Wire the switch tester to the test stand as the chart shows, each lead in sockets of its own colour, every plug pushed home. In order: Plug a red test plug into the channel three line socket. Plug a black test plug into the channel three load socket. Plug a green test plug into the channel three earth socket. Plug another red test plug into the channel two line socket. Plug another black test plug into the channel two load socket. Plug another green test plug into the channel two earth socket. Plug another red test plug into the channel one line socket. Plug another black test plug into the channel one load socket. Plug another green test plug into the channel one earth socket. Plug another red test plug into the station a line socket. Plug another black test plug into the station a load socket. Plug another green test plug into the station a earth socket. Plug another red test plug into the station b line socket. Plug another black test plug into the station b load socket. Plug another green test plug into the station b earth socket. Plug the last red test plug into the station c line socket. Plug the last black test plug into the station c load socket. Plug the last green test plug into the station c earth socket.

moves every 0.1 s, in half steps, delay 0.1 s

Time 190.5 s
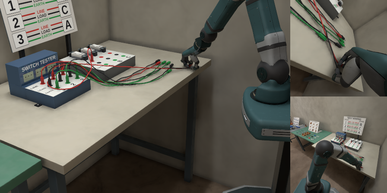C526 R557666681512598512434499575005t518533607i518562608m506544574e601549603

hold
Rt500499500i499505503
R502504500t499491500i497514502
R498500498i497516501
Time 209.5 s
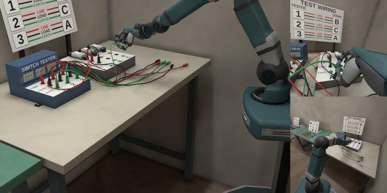C526 R468629653434575491462477590000t517536606i520558608m506544564e580553594

R455500511484512532500
R458504512482512532500
R462508514480512531500
R466512515480510531500m500501499
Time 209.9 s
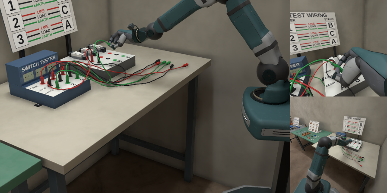C526 R458629656418556488475483595000t518536606i518558608m506544564e573559597

R469516516481510530500
R473522518481510530500
R479532518480508531500
R485540519480508531500
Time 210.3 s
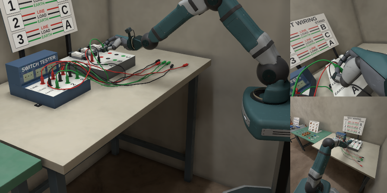C526 R451632659407534488485493599001t518536606i518558608m506545563e566567602

R491552518485506525500
R499558515489504518500
R502538510494502509500
hold
